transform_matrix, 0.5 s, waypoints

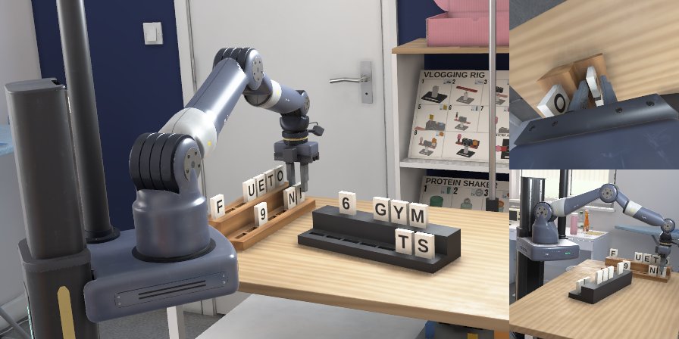R 521 461 867, 0 -1 -100, 61 -79 0, 26. Base. Camera -296 -1511 1472, 32 91 -25, 93 -35 -7
matrix: 0.795 0.607 -0.005 0.521 0.607 -0.795 -0.008 0.461 -0.008 0.003 -1.000 0.867; gripper: 0.026
base: 0.000 0.000 0.000

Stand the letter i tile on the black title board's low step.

matrix: 0.792 0.611 0.000 0.521 0.611 -0.792 -0.007 0.462 -0.005 0.006 -1.000 0.861; gripper: 0.000
